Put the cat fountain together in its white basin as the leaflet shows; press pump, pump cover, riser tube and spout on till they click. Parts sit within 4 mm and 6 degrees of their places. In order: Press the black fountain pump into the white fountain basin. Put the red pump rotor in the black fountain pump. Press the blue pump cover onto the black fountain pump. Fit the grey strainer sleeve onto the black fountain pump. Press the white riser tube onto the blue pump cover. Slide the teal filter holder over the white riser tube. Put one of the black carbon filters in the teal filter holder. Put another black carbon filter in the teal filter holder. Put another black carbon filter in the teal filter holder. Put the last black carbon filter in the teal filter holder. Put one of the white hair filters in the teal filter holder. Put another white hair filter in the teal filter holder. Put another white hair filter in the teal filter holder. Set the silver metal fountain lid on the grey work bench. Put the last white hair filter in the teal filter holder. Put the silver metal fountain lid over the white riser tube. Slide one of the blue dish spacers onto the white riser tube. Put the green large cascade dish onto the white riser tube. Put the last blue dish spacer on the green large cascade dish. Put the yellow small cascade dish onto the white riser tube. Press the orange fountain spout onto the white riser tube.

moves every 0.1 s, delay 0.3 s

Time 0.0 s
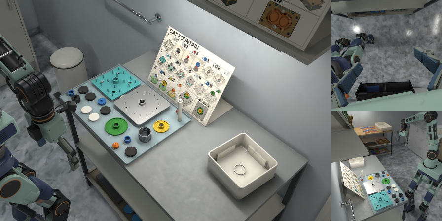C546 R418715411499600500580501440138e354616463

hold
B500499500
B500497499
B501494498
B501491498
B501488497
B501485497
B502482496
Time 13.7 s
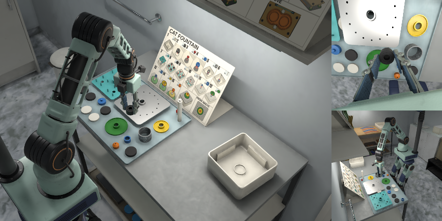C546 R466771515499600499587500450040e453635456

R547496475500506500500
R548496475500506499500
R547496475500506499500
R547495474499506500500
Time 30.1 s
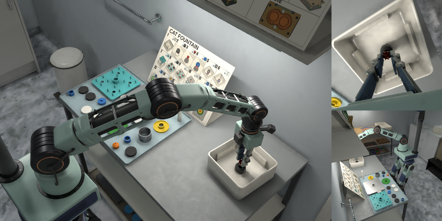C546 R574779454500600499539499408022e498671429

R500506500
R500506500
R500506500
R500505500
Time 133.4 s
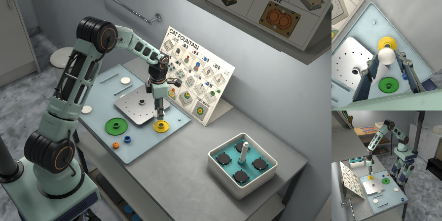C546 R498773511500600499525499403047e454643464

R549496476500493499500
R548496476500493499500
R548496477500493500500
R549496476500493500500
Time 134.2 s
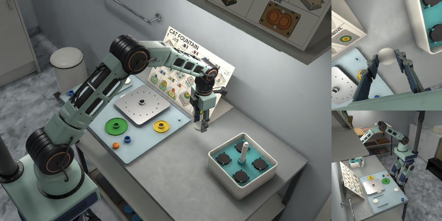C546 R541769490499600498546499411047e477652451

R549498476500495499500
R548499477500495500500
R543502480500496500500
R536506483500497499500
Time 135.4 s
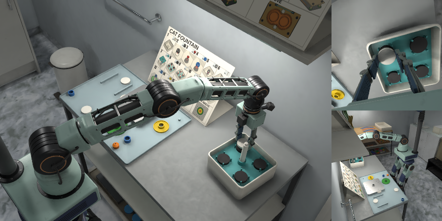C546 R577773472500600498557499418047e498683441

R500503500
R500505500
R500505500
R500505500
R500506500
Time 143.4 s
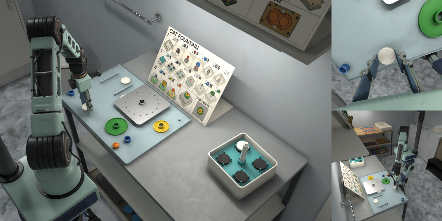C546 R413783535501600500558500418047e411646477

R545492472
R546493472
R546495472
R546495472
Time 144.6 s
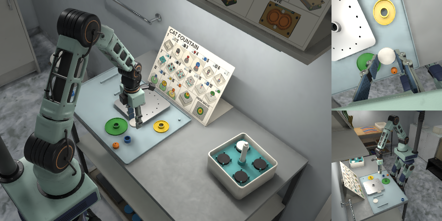C546 R472772498500600500558500418047e444630455

R547495472
R546495472
R545495472
R545495472
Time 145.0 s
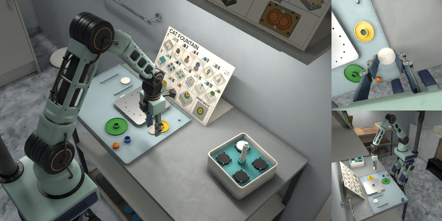C546 R493770485499600500558500418047e454630448

R546494472
R547494472
R547495472
R546495472
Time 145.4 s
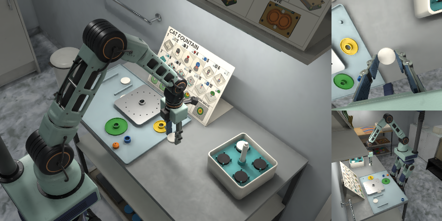C546 R512768473499600499558500418047e463632441

R545495472
R545495472
R546495473
R546496473
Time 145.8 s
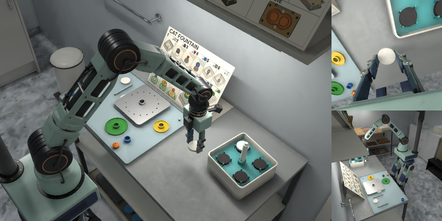C546 R533765460499600499558500418047e473637435

R546497472
R546500471
R545504473
R539511477
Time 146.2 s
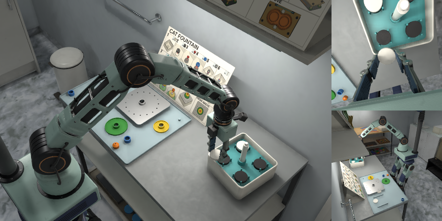C546 R553764448499600499558500418047e483644429

R530517482
R517519490
R506517497
R501509500
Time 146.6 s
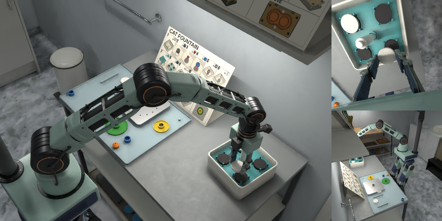C546 R569768438498600499558500418047e493657424

R500502500500500500500
R500499500
hold
hold
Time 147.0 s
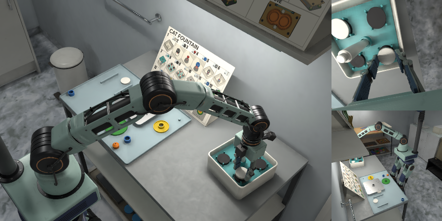C546 R571772437499600499558500418047e495660424

R500502500
R500503500
R500505500
R500505500
R500506500
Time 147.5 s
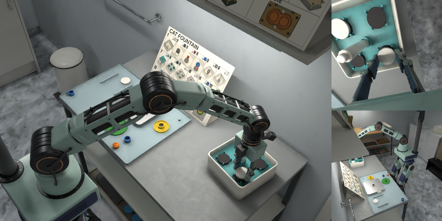C546 R571773437499600499558500418047e495661424

R500506500
R499506500
hold
R500501500
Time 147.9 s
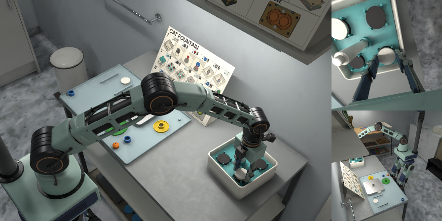C546 R571775437499600499558500418047e496662424

hold
hold
R500500500500500500510
R500500500500500500507
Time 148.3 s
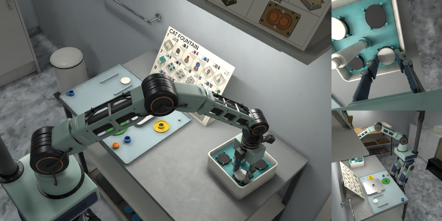C546 R571776437499600499558500418047e496662424

hold
hold
hold
R500493500
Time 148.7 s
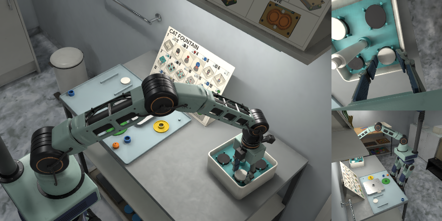C546 R571776437499600499558500418054e496662424

R500483500
R495473506
R488469515500499499500
R478476527500497499500
R471488535500496500505
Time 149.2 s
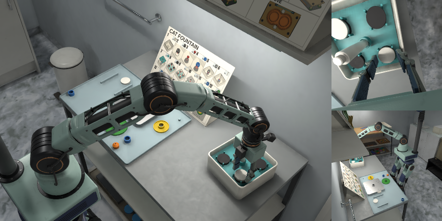C546 R571771437499600499558500418054e494658424

R468497539501496500500
R467502541501496499500
R467504540501496499500
R467505541501495499500
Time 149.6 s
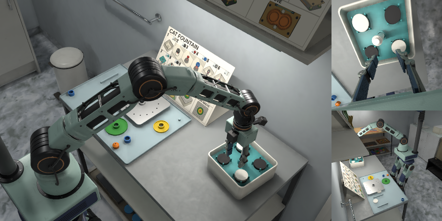C546 R561763449501600500561500421059e485648430

R468506540501495499500
R468506540502495499500
R467506540502494499500
R467506539501494499500
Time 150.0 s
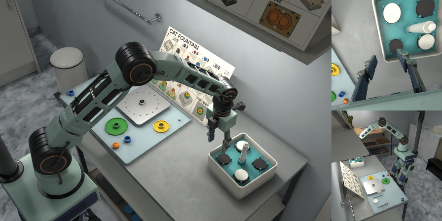C546 R546765467503600501567499425059e478643437

R467506541501494499500
R468506541502494499500
R467506540502494499500
R468506539502494499500
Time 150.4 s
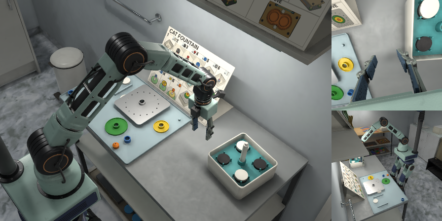C546 R532768485505600504573499431059e472641445

R468506540502494499500
R467507540502493499500
R468506540502493499500
R467506540502494499500
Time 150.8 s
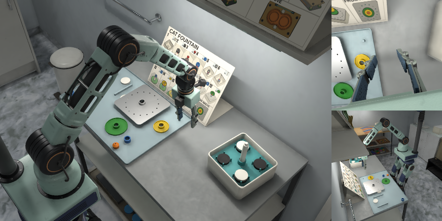C546 R518770503506600507579499438059e466642453

R467507540502494499500
R468506540503494499500
R468506540503494499500
R467506540502493499500
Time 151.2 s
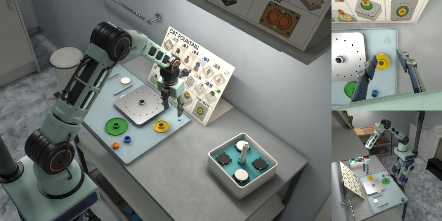C546 R504773520507599510584499446059e459645462

R467506540502494499500
R468506539502494499500
R468506540503494499500
R468506540503494499500
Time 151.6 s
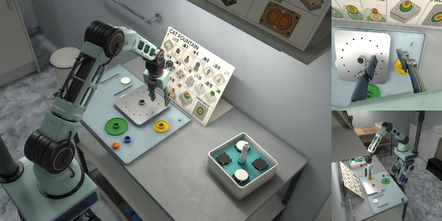C546 R490776538508599513589499455059e453649471

R468506540502495499500
R467506540502495499500
R467507539502495499500
R467507540503495500500
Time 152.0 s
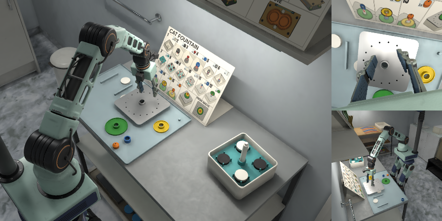C546 R476779556508598517593499463059e446657480

R467506541503496500500
R468506540502496499500
R471506536502496499500
R475505530502497500500
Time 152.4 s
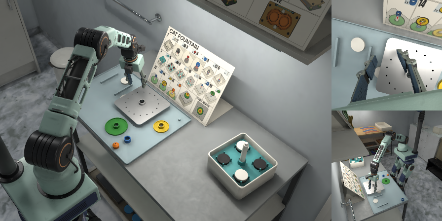C546 R461782574507598520595499470059e438668488

R483505522
R489505513
R496504506
R499501502
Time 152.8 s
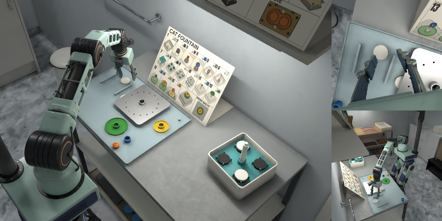C546 R449784588507597522597499474059e432682493

hold
hold
R500505500
R500511500
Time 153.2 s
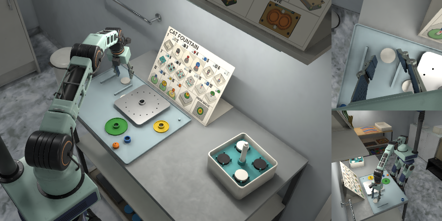C546 R448785591507597522597499474059e431684494

R500515500
R500514500
R500511500
R500507501
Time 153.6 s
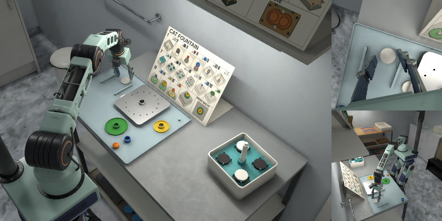C546 R448788591507597523597499474059e431687494

hold
hold
R500500500500500500479
hold
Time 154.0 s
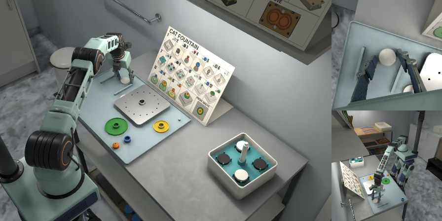C546 R448793591507597523597499474059e431690495

hold
hold
hold
hold
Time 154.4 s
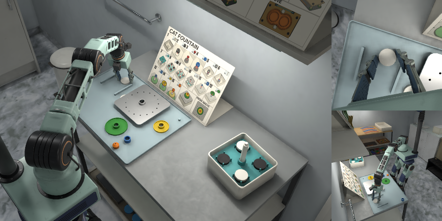C546 R448793591507597523597499474048e431690495

hold
hold
R500490500
R501479499
R505465497500501500500
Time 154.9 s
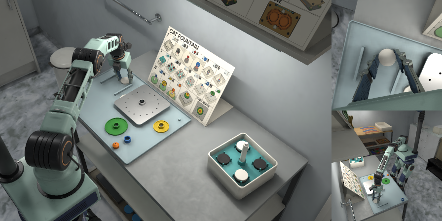C546 R448793591507597523597499474047e431690495

R510458493499502500500
R518457486499503500500
R527463479500504500500
R535474473500504500500
